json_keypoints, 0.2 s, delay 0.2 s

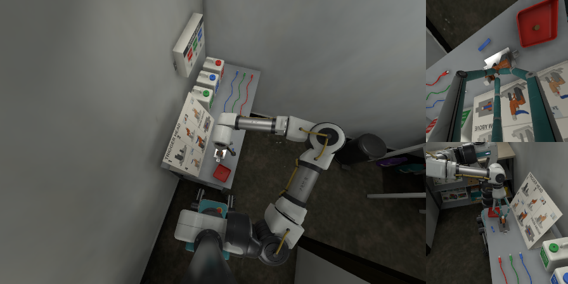R 454 19 103, 18 -1 -98, -41 91 -9, 13, tips 0 -10 200, 9 6 199, -15 10 200. Camera 146 7 988, 35 8 -93, 20 -98 0
{"arm": {"points": [433.1, 20.9, 221.1, 461.0, 4.2, 104.4, 447.2, 34.3, 101.5], "thumb": [0.0, -9.8, 200.0], "index": [9.0, 6.3, 199.2], "middle": [-15.3, 10.0, 200.2]}}

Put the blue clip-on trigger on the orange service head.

{"arm": {"points": [433.1, 20.8, 221.2, 462.8, 0.2, 104.9, 445.5, 38.0, 101.2], "thumb": [0.0, -17.1, 199.9], "index": [14.0, 8.8, 199.2], "middle": [-15.1, 9.0, 198.9]}}
